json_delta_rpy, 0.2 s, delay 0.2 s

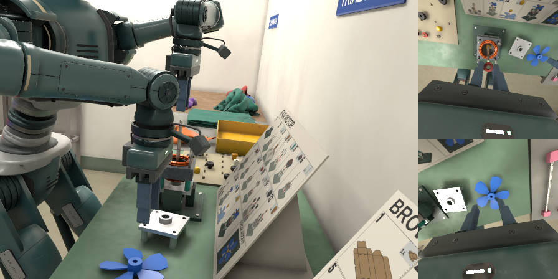R 361 -300 125, 1 1 -100, 1 -100 -1, 43. L 347 -19 258, 0 0 -100, -1 -100 0, 21. Base. Camera 520 -864 421, -12 96 -27, 98 15 11

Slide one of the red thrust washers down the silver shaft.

{"left": {"position": {"x": -1.0, "y": -0.5, "z": -19.2}, "grip": 0.00}}
